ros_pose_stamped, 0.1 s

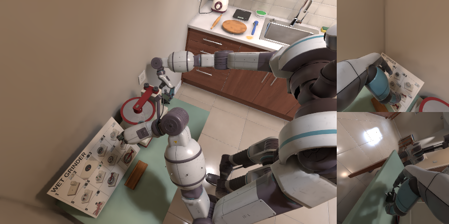R 656 -299 43, 8 49 -87, -99 15 0, 40, tips 21 16 153, 21 100 155, 9 54 92. L 636 213 365, 49 -30 -82, -55 -84 -2, 45, tips 21 -13 153, 21 -103 155, 9 -54 93. Base. Camera 384 512 1030, 16 -56 -81, -94 -34 4
right_pose: {position: {x: 0.6558, y: -0.2995, z: 0.0433}, orientation: {x: -0.630, y: 0.732, z: 0.168, w: 0.196}}
right_gripper: {position: 0.0401}
right_thumb: {thumb_x: 0.0208, thumb_y: 0.0164, thumb_z: 0.1528}
right_index: {index_x: 0.0210, index_y: 0.0997, index_z: 0.1546}
right_middle: {middle_x: 0.0090, middle_y: 0.0542, middle_z: 0.0923}
left_pose: {position: {x: 0.6361, y: 0.2131, z: 0.3648}, orientation: {x: 0.913, y: -0.277, z: 0.291, w: 0.075}}
left_gripper: {position: 0.0447}
left_thumb: {thumb_x: 0.0214, thumb_y: -0.0134, thumb_z: 0.1533}
left_index: {index_x: 0.0211, index_y: -0.1026, index_z: 0.1549}
left_middle: {middle_x: 0.0087, middle_y: -0.0544, middle_z: 0.0927}
base: {forward: 0.0000, left: 0.0000, turn_left: 0.000}

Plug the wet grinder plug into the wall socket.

right_pose: {position: {x: 0.6575, y: -0.2890, z: 0.0423}, orientation: {x: -0.630, y: 0.733, z: 0.167, w: 0.196}}
right_gripper: {position: 0.0404}
right_thumb: {thumb_x: 0.0208, thumb_y: 0.0162, thumb_z: 0.1528}
right_index: {index_x: 0.0210, index_y: 0.1000, index_z: 0.1546}
right_middle: {middle_x: 0.0090, middle_y: 0.0541, middle_z: 0.0915}
left_pose: {position: {x: 0.6360, y: 0.2131, z: 0.3648}, orientation: {x: 0.913, y: -0.277, z: 0.291, w: 0.076}}
left_gripper: {position: 0.0451}
left_thumb: {thumb_x: 0.0215, thumb_y: -0.0131, thumb_z: 0.1533}
left_index: {index_x: 0.0220, index_y: -0.1021, index_z: 0.1549}
left_middle: {middle_x: 0.0087, middle_y: -0.0544, middle_z: 0.0929}
